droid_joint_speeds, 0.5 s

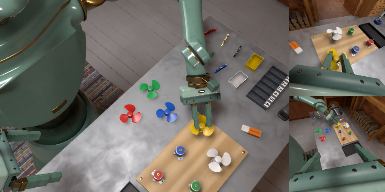R joints 70 48 -17 143 -117 109 -33, 371 -129 308, 31 68 -67, 95 -21 23, 110. L joints 59 73 -65 119 -129 38 4, 539 256 71, 61 -46 -65, -60 -80 -1, 27. Torso joints 243. Camera 652 -111 935, -32 33 -89, 73 69 -1

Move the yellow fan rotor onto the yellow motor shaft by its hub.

[0.00, 0.00, 0.00, 0.00, 0.00, 0.00, 0.00, 0.00, 0.17, 0.26, 0.15, 0.25, 0.29, 0.21, -0.14, 0.25, 0.000]
